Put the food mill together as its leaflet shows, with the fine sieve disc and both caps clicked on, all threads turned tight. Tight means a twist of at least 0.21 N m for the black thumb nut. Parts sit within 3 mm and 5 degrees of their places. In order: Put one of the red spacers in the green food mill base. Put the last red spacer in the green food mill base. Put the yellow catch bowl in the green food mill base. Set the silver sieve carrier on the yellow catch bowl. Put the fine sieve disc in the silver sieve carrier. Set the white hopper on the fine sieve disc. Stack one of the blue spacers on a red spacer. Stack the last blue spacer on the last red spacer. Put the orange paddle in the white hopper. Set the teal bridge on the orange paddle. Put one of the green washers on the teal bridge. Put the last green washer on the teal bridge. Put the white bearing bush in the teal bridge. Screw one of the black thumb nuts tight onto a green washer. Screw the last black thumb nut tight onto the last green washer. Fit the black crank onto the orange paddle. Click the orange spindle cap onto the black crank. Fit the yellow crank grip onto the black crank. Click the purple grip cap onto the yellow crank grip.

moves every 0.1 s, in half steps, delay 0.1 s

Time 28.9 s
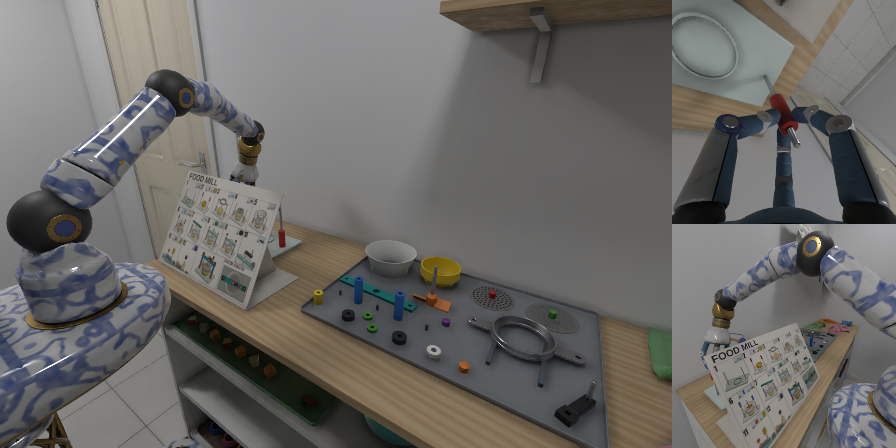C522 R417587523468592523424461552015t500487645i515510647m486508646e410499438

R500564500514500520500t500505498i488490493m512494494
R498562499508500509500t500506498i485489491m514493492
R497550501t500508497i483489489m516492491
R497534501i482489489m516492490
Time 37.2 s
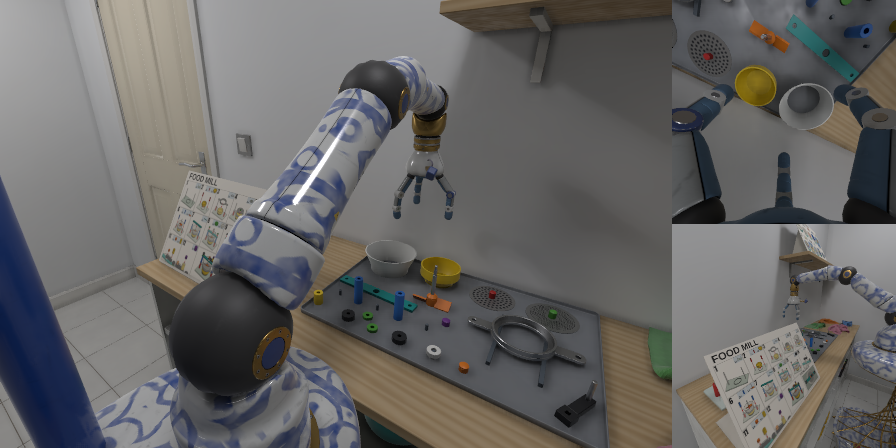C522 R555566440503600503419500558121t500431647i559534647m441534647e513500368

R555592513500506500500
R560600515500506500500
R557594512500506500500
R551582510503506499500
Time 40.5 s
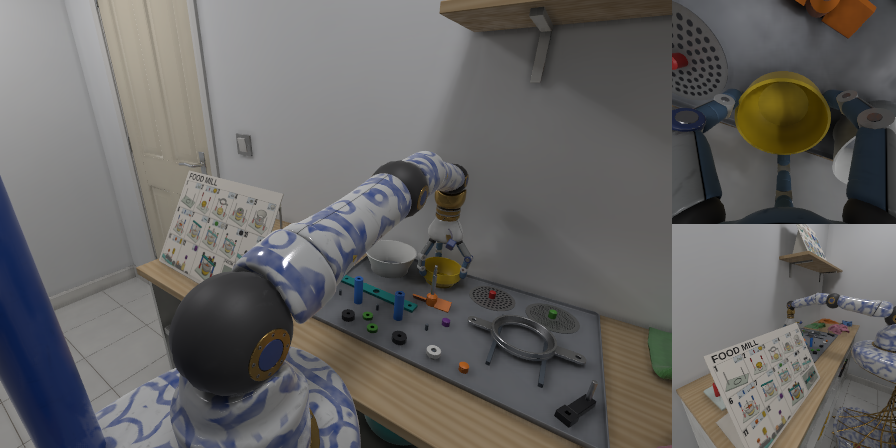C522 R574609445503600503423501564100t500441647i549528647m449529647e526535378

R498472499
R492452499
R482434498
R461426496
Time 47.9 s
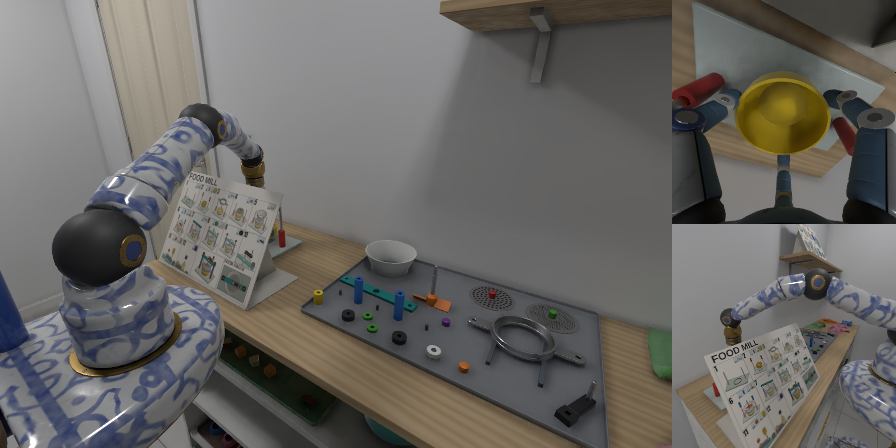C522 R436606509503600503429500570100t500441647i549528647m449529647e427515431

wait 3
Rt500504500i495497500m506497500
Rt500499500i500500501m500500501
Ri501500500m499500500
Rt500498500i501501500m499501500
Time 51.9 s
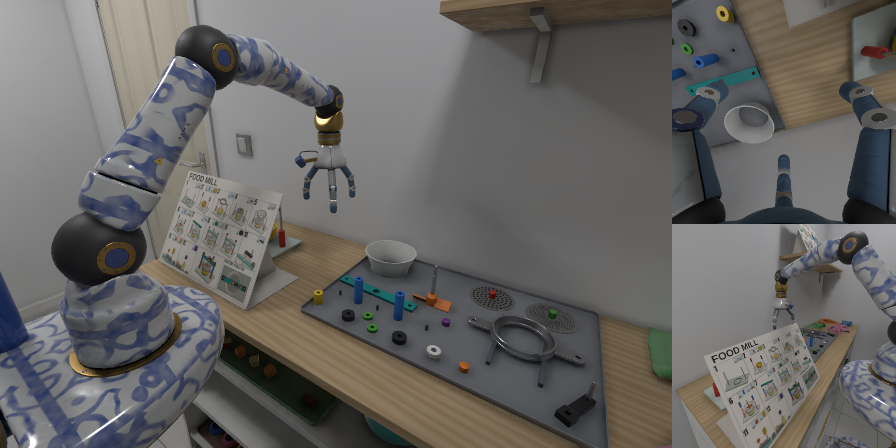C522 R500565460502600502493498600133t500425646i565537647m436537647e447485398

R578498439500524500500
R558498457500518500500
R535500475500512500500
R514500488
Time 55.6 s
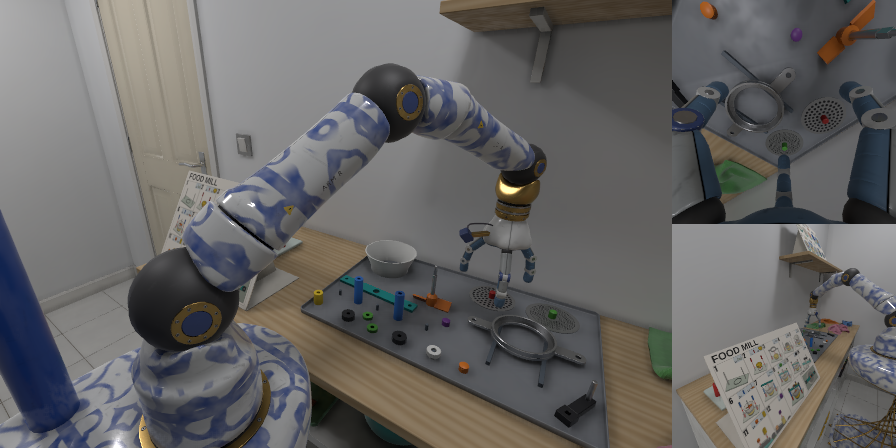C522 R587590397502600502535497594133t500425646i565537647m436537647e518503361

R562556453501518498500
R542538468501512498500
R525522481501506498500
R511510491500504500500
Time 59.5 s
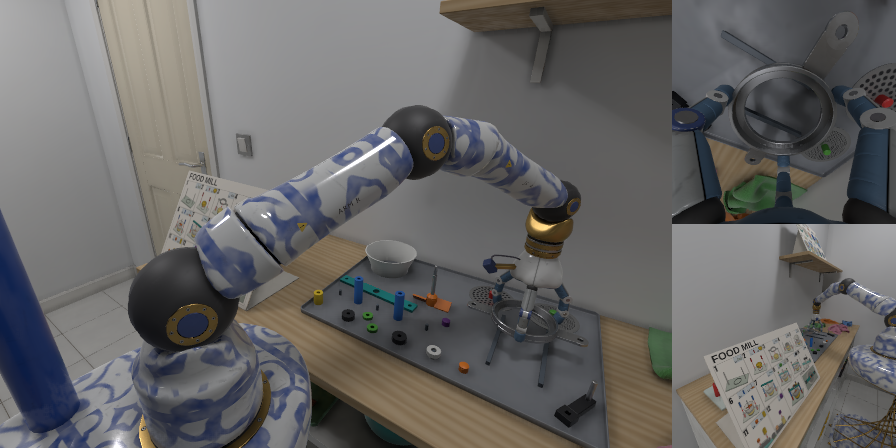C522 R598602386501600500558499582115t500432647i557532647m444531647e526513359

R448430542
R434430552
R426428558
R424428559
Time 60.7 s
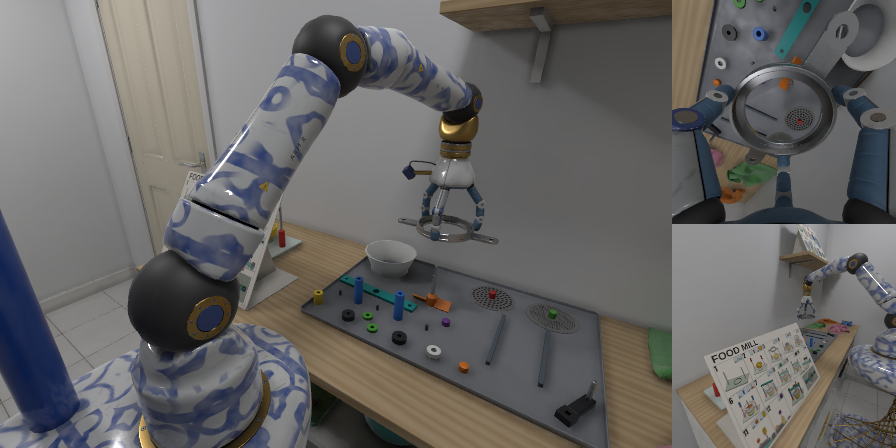C522 R561564414501600500558499582115t500432647i557532647m444531647e498488365

hold
hold
hold
B500505500
B500513500
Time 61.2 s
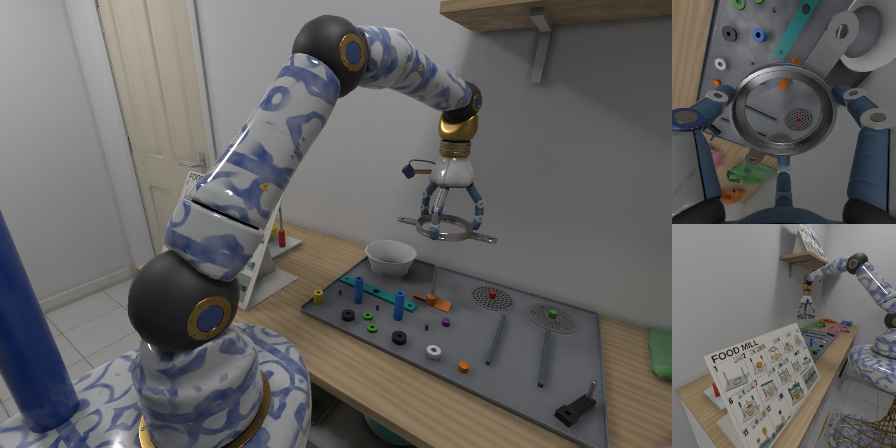C522 R561564415501600500558499582115t500432647i557532647m444531647e498488365

B500522500
Rt500515501i480488500 B500531500
B500538500
B500543501
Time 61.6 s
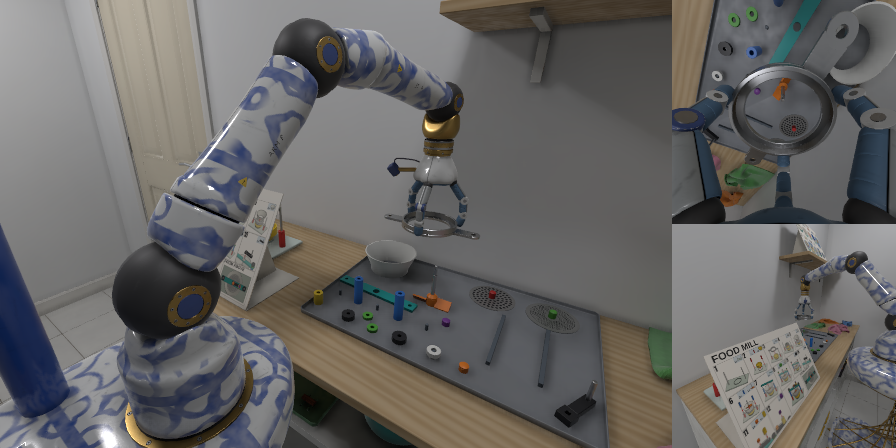C522 R554564420501600500558499582115t500432647i557532647m444531647e491488370

B500548501
B500551500
B500552500
B500552500
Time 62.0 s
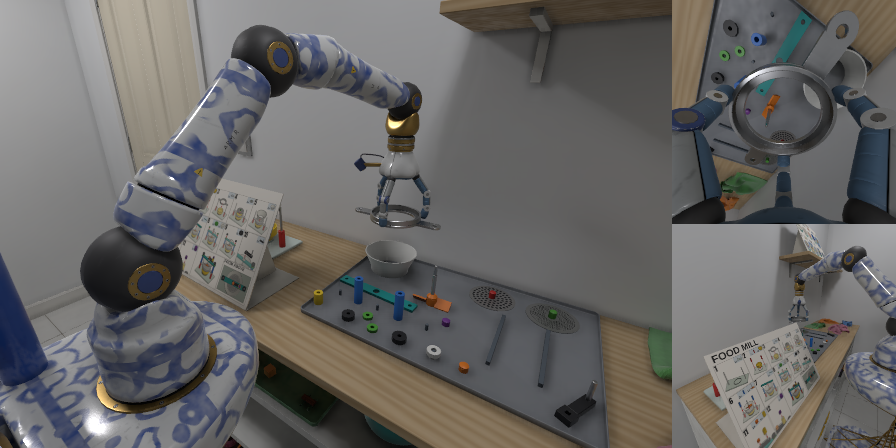C522 R537564432501600500558499582115t500432647i557532647m445531647e474488382

B500549500
B500546500
B500540501
B499534501
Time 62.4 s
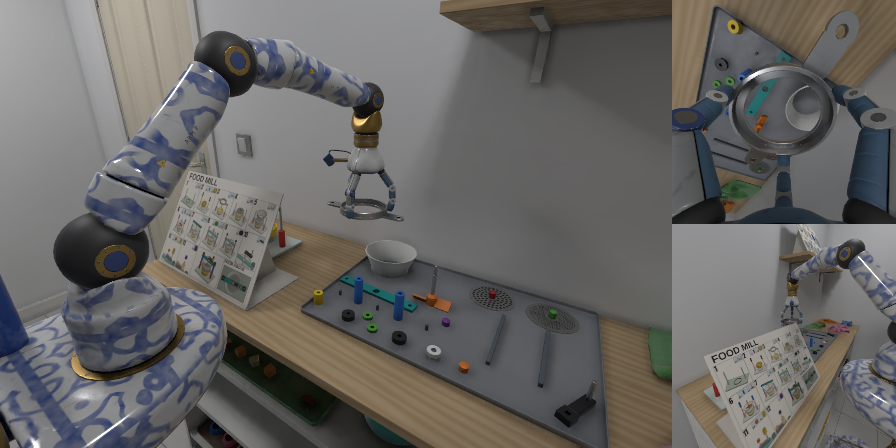C522 R517564446501600500558499582115t500432647i557532647m445531647e456488394

B499526500
B500517500
B501508500
hold
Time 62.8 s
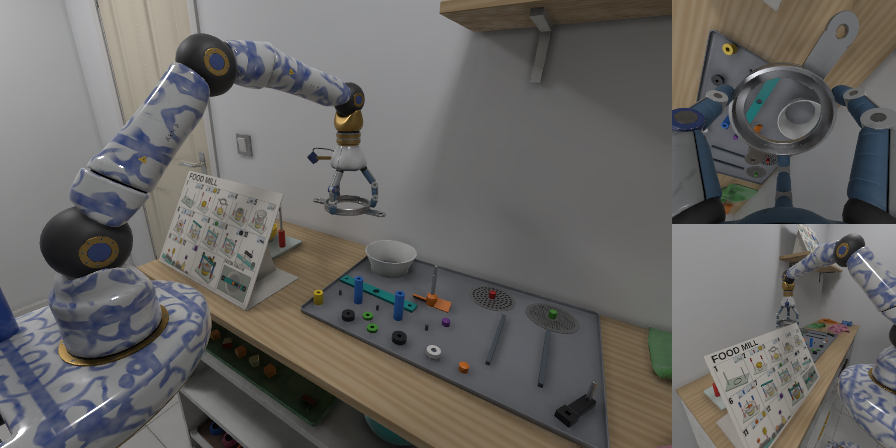C522 R508564451501600500557499582115t500432647i557532647m445531647e446488401

hold
hold
hold
hold
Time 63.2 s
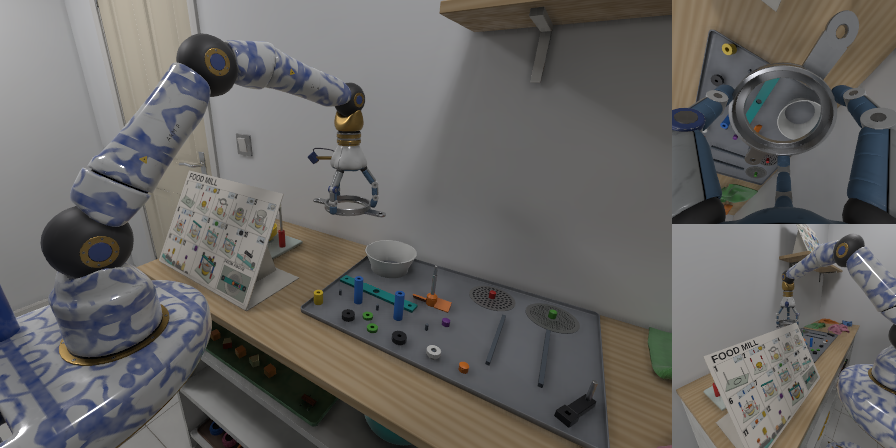C522 R509564451501600500557499582115t500432647i557532647m445531647e445488401

hold
R489500507
R477500520
R457502534
R437504549
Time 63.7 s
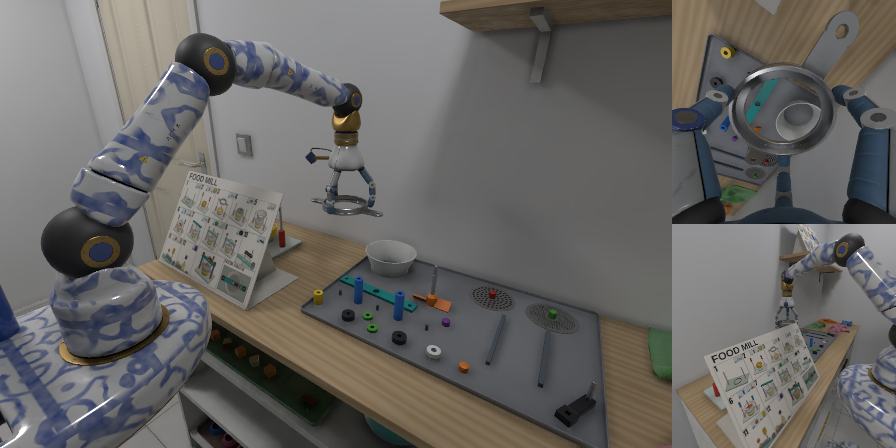C522 R506564453501600500557499582115t500432647i557532647m445531647e444487402

R420506562
R412506570
R408506573
R406506574
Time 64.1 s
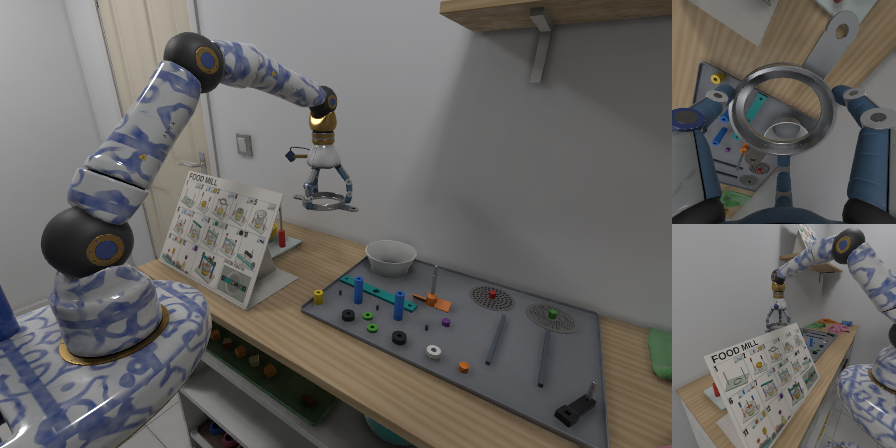C522 R490566466501600500558499582115t500432647i557532647m445531647e437487406

R406506574
R408506573
R408506573i480487500m520488500
R407508572
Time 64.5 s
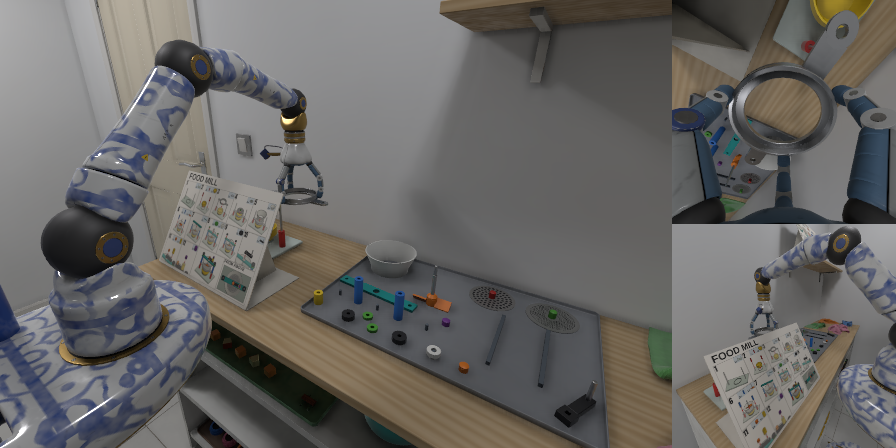C522 R470567483502600500558499582115t500433647i557532647m445531647e430489414

R406508574502500501500
R408506573
R419506566
R432504553
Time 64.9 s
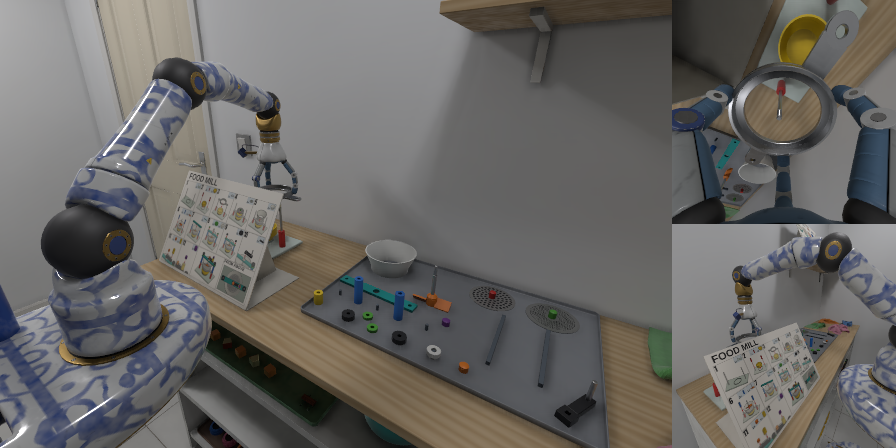C522 R450569499502600500558499582115t500432647i557532647m444531647e423496423

R452502537
R472500522
R488500511
R494500504
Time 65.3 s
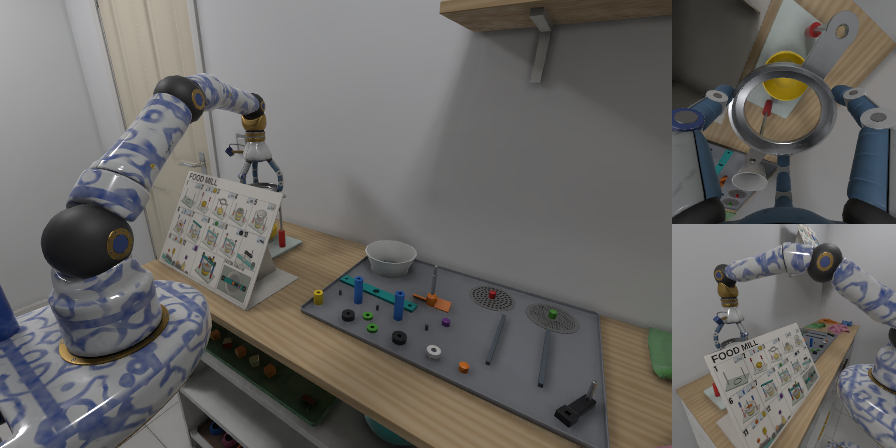C522 R438570508502600500558499582115t500432647i557532647m444531647e419502429

hold
hold
hold
hold
hold
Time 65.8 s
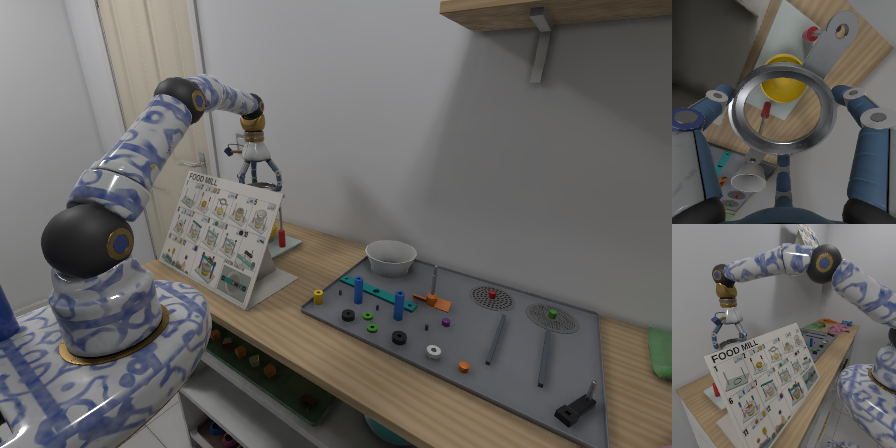C522 R438570509501600500558499582115t500432647i557532647m444531647e418503429

R497500501
R494502504500502500500
R492506504
R495508503
R498508499
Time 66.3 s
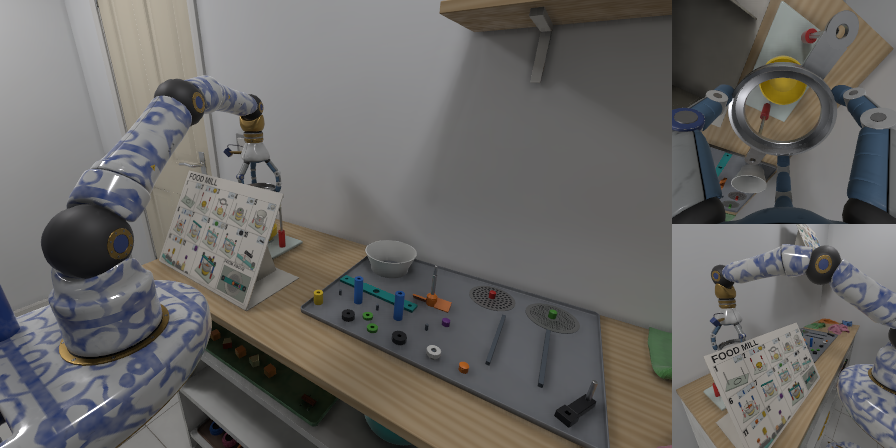C522 R437571509501600500558499581115t500432647i557532647m444531647e418504430

R500508500
R500506500
R500506500
R501504498
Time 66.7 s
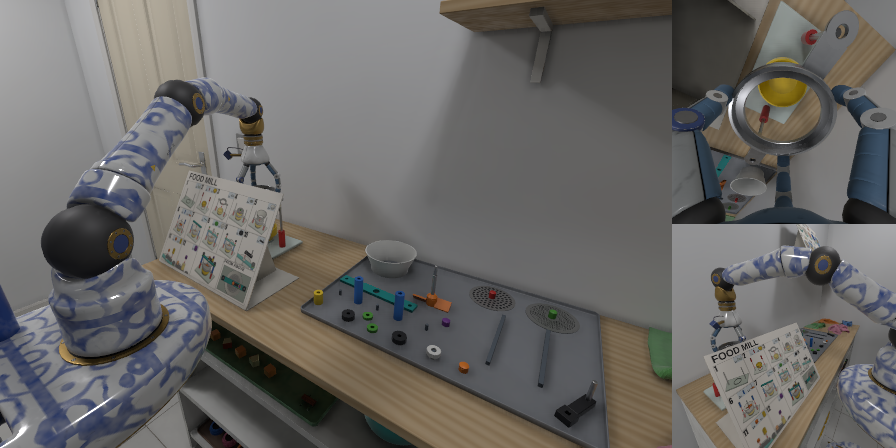C522 R436573510501600500558499581115t500432647i557532647m444531647e418504430

R501504498
R500500500
R500498500
hold
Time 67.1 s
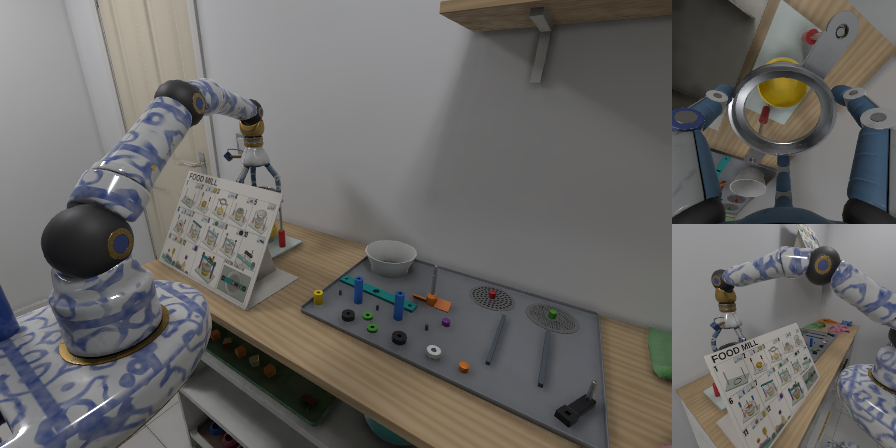C522 R436574509501600500558499581115t500432647i557532647m444531647e418504430

hold
R500508500
R500520500
R501532498
R501542498
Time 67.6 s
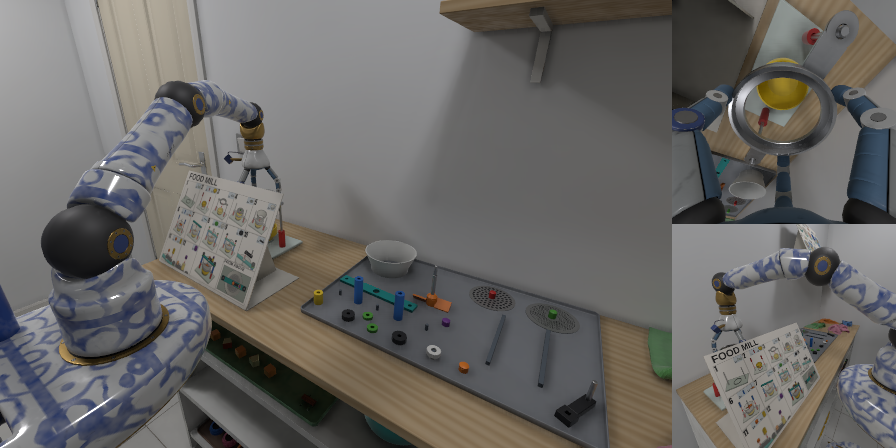C522 R436578510501600500558499581115t500432647i557532647m444531647e418505431

R498548499
R498552499i481489500m519489500
R500546500
R500546500
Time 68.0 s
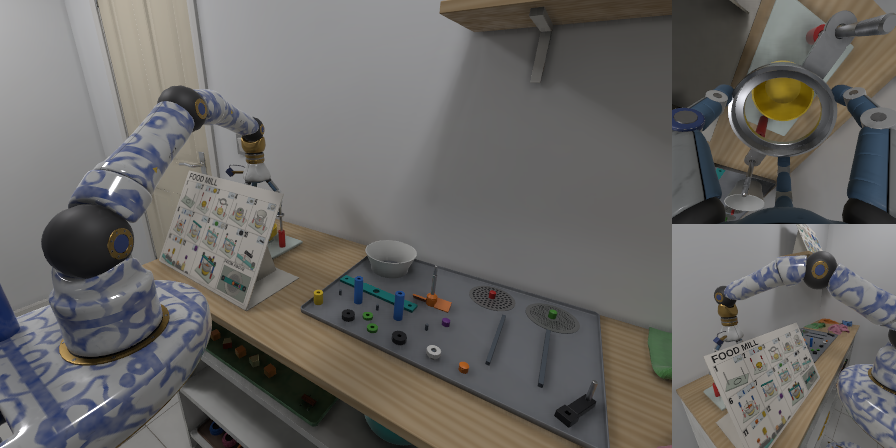C522 R436587509501600500558499581115t500432647i557532647m445531647e418507432

R500544500
R498538499t501514502m518488501
R498530499i482489501
R498520499m517488501
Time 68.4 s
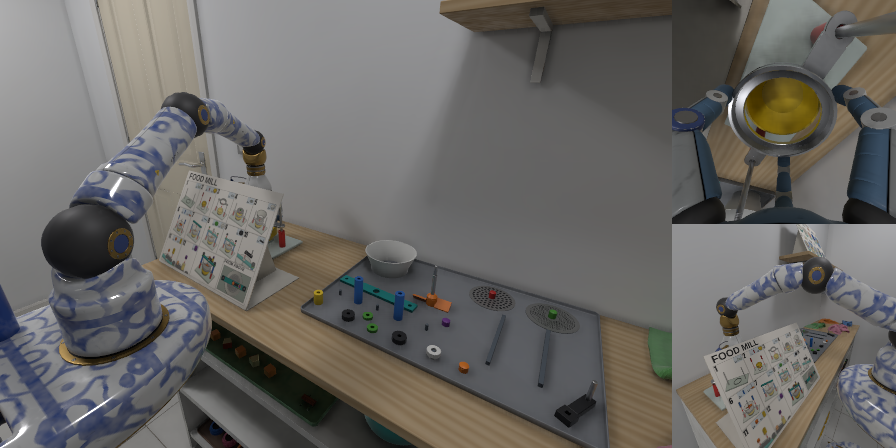C522 R436598510501600500558499581115t500432647i557532647m445532647e418510434

R500510500t501515501i480488500m520487500
Rt501518501i477486500m523486499
R498500499500500500500t501519501i476486500m524485499
hold
R498500499500500500500t500514501i483489501m518489500
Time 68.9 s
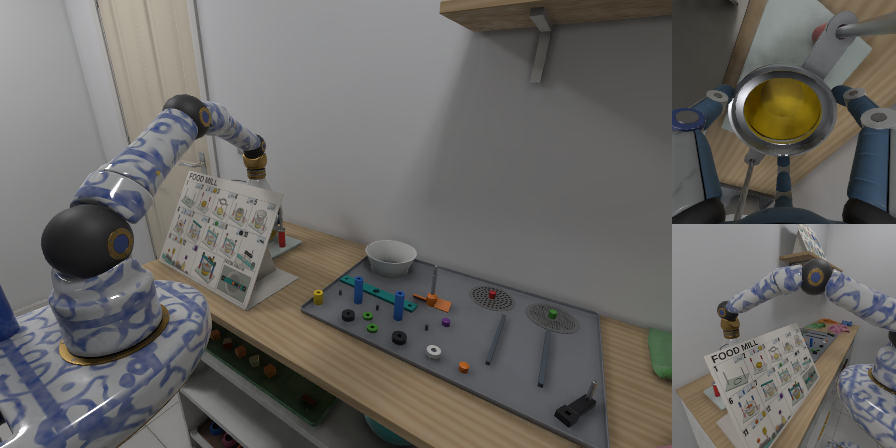C522 R436600510501600501558499582115t500432647i557532647m444531647e418511434

Rt500504501i494496501m506496501
Rt500499500i501500500m499500500
Rt500498500i501500500m499501500
Rt500498500i502501500m499501500
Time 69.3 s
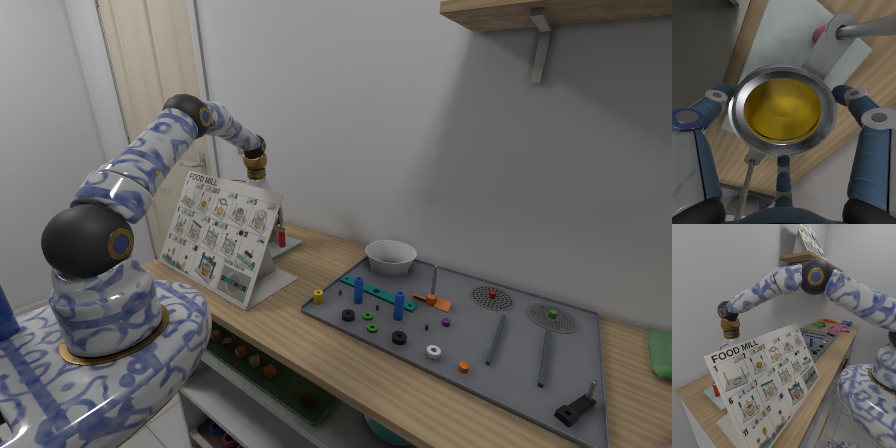C522 R436600510501600501558499582118t500431647i558533647m443532647e419511434

Rt500498500i502501500m499501500
Rt500495500i505503500m496503500
Ri505503500m493504500
Ri504503500m495503500
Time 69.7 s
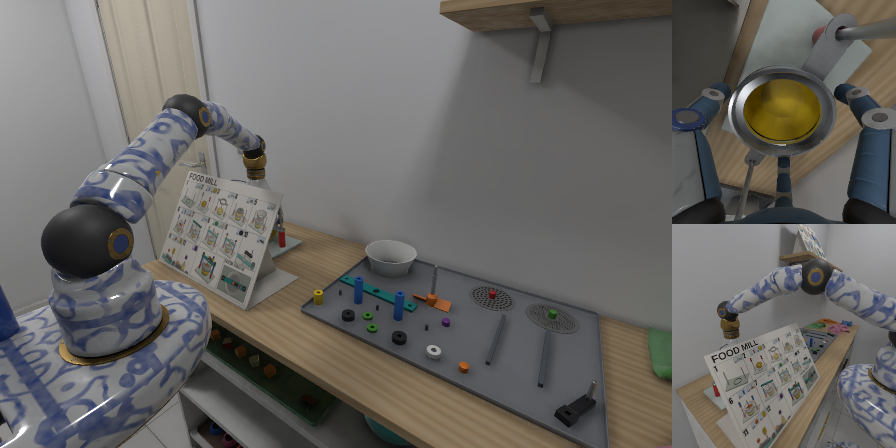C522 R436600510501600500558499582127t500426647i561535647m440535647e418511434

hold
Ri501501500
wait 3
R503486499
R505472497t500503500i498499500m502499500
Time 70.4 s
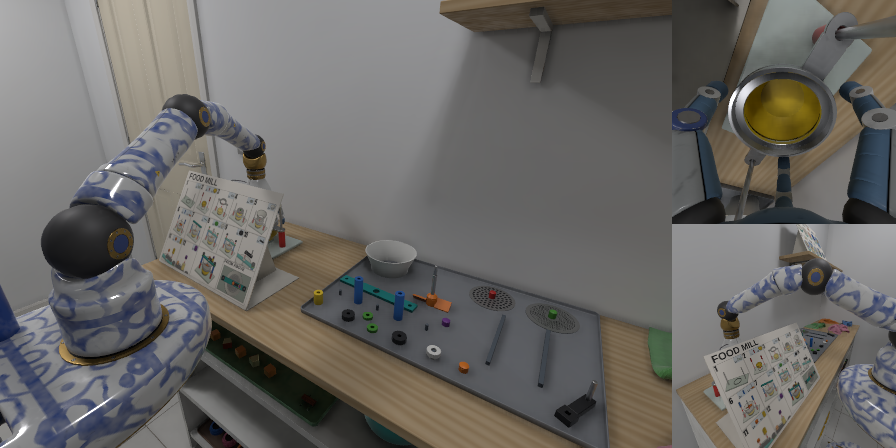C522 R436600510501600500558499582133t500425647i565537647m436537647e418511434

R520460490500498500500t500508500i493496500m507497500
R540456482500496500500t500511500i490494500m510495500
R566460471501490498500t500509499i490494499m509495499
R589470460501486498500t500506499i490494500m509494500
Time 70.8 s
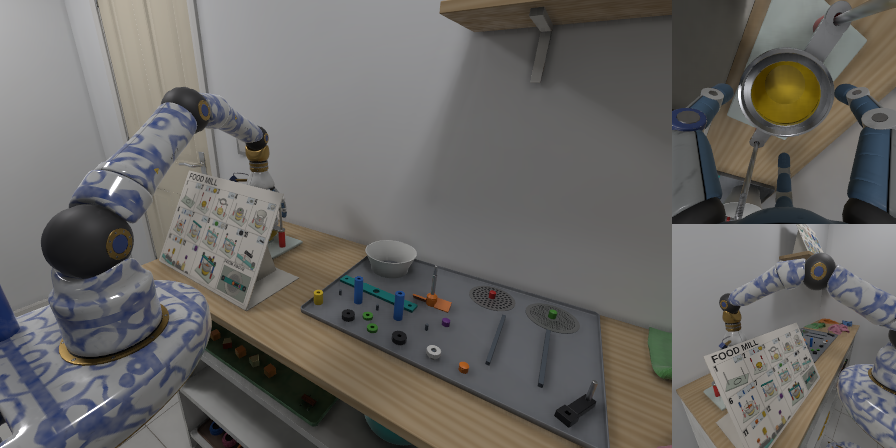C522 R441592508501600501557499582119t500432647i558534647m442534647e420507432

R599476455503486499500t500505499i489494500m510494500
R604476454503486499500t500505500i489494500m510494500
R606476453501486496500t500507500i489494500m510494500
R607476451501484496500t500508500i489494500m510494500
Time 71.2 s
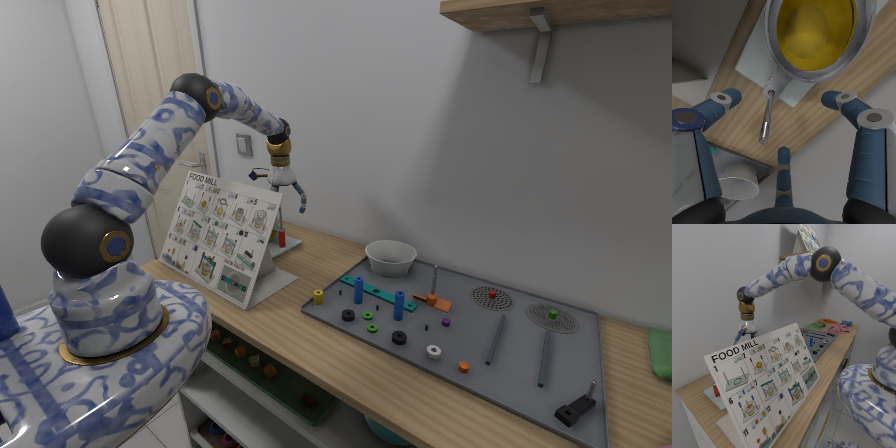C522 R462586498502600503547497588095t500440646i546526646m453527647e430501425

R606474453503484499500t500509500i490494500m510494500
R604474454503486499500t500509500i490494500m510494500
R594478457501488498500t500509500i490494500m511494500
R579482465501490498500t500512500i490494500m511494500
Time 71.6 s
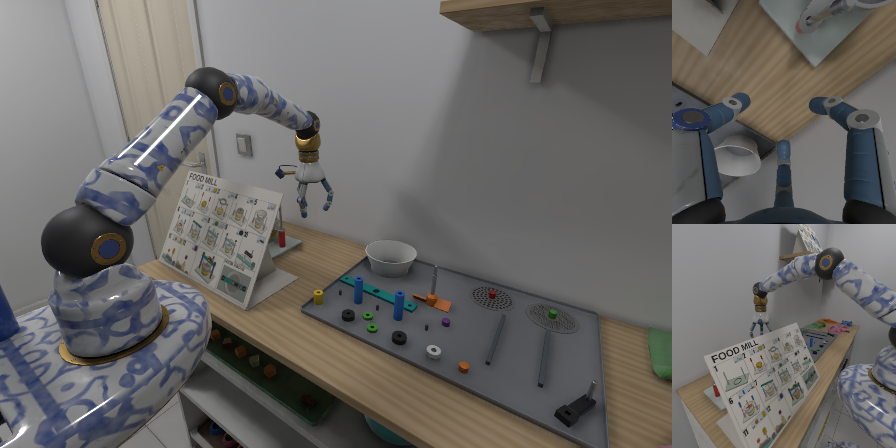C522 R485581488503600505537494593070t500451647i534520647m465520647e441499418

R556488477501492498500t500512500i490494500m511494500
R535492484501496498500t500512500i496497500m505497500
R515496492t500512500i496497500m505497500
Rt500512500i497498500
